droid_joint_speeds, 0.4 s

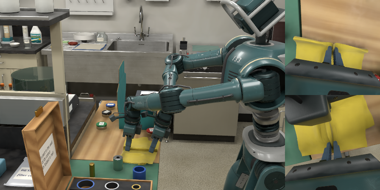R joints 79 13 -111 98 56 -71 100, 436 -1 16, 31 -1 -95, -5 -100 -1, 9. L joints 79 3 -107 61 81 -66 -121, 541 -8 15, 14 -1 -99, -6 -100 0, 8. Torso joints 473. Base. Camera 351 1433 760, 8 -94 -33, -100 -9 1

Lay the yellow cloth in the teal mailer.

[0.23, 0.11, 0.22, 0.22, 0.30, -0.20, -0.15, 0.96, 0.23, 0.10, 0.18, 0.19, 0.15, -0.31, 0.06, 0.95, 0.000, 0.000, 0.000, 0.000]
